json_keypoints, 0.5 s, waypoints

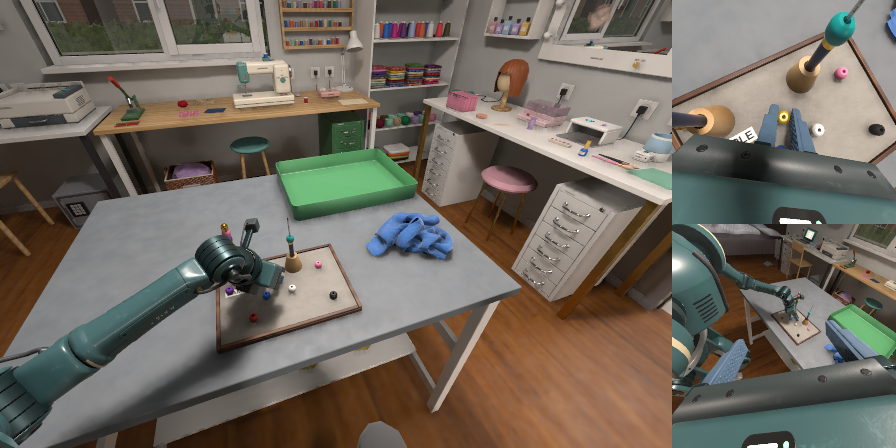R 295 -256 434, 21 90 -38, 93 -6 37, 110. L 533 216 31, 56 -14 -82, -23 -97 1, 17. Base. Camera 115 12 524, 79 11 -61, 14 -99 0
{"right": {"points": [269.6, -364.0, 479.2, 234.3, -252.0, 409.7, 354.9, -259.7, 457.6]}, "left": {"points": [465.8, 233.4, 128.5, 528.8, 198.4, 30.7, 537.3, 234.6, 30.3]}, "base": [0.0, 0.0, 0.000]}

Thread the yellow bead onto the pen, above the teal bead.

{"right": {"points": [269.6, -364.2, 478.5, 234.4, -252.2, 409.0, 355.0, -259.9, 456.8]}, "left": {"points": [466.0, 231.8, 152.4, 529.4, 198.6, 54.7, 537.1, 231.3, 54.3]}, "base": [-0.2, -0.2, 0.000]}
